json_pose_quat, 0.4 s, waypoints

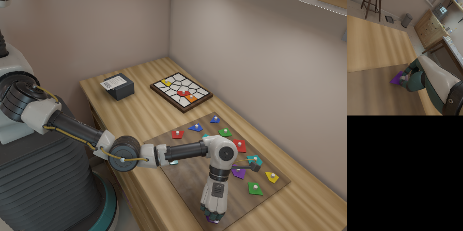R 384 -709 30, 0 0 -100, -77 -64 0, 3, tips 15 34 124, 16 58 126, 6 44 70, -10 41 62, -22 39 56. Base. Camera 42 -864 772, 48 55 -68, 78 -63 4
{"arm": {"position": [0.384, -0.709, 0.030], "rotation": [0.001, -0.906, 0.424, 0.002], "gripper": 0.003, "thumb": [0.015, 0.034, 0.124], "index": [0.016, 0.058, 0.126], "middle": [0.006, 0.044, 0.070], "ring": [-0.010, 0.041, 0.062], "little": [-0.022, 0.039, 0.056]}, "base": [0.000, 0.000, 0.000]}

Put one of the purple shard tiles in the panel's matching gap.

{"arm": {"position": [0.390, -0.708, 0.060], "rotation": [0.001, -0.912, 0.410, 0.004], "gripper": 0.000, "thumb": [0.016, 0.038, 0.123], "index": [0.017, 0.053, 0.124], "middle": [0.006, 0.044, 0.069], "ring": [-0.010, 0.042, 0.060], "little": [-0.022, 0.040, 0.055]}}
